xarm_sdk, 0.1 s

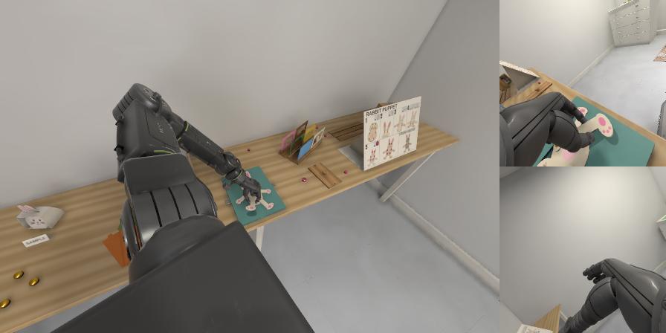R 541 -279 547, 75 63 -21, 65 -76 5, 81, tips 13 -10 103, 18 89 104, 3 90 105, -11 90 102, -24 88 86. L 322 382 64, -13 -20 -97, -85 53 0, 6, tips 13 -26 104, 14 -53 105, 5 -38 53, -9 -36 47, -18 -35 43. Base. Head 56 46. Camera 97 67 670, 39 58 -72, 83 -56 0
right.set_servo_cartesian([540.6, -279.0, 547.4, 166.4, -77.5, 53.9])
right.set_gripper_position(850)
right.move_thumb(12.5, -10.4, 103.3)
right.move_index(17.8, 89.0, 104.3)
right.move_middle(3.3, 89.6, 105.3)
right.move_ring(-10.6, 89.9, 102.2)
right.move_little(-23.7, 87.9, 85.8)
left.set_servo_cartesian([322.0, 381.7, 63.7, -180.0, -13.9, -121.9])
left.set_gripper_position(69)
left.move_thumb(13.2, -26.4, 104.4)
left.move_index(13.7, -52.8, 105.0)
left.move_middle(5.4, -38.2, 52.6)
left.move_ring(-8.7, -36.3, 47.0)
left.move_little(-18.3, -35.1, 42.7)
base.move(0.0, 0.0, 0.0)
head.move(56.1, 46.1)

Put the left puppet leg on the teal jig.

right.set_servo_cartesian([540.7, -279.0, 547.4, 166.4, -77.5, 53.9])
left.set_servo_cartesian([321.8, 381.5, 47.4, -180.0, -14.0, -120.9])
left.set_gripper_position(0)
left.move_thumb(14.9, -41.3, 99.8)
left.move_index(15.7, -37.7, 99.8)
left.move_middle(5.4, -38.3, 52.7)
left.move_ring(-9.0, -35.7, 46.7)
left.move_little(-18.0, -35.1, 42.7)
base.move(-0.2, 0.0, 0.0)
head.move(55.9, 46.0)
